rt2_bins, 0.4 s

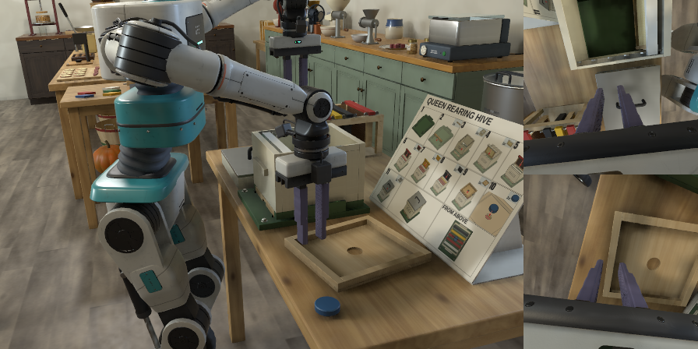R 423 -382 74, 0 0 -100, 86 51 0, 30. L 387 83 245, 0 -1 -100, -94 -35 0, 27. Base. Camera 413 -1253 529, -9 93 -35, 100 8 -4

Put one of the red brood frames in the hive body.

0 128 128 128 128 128 128 195 144 198 113 128 128 128 202 128 128 128
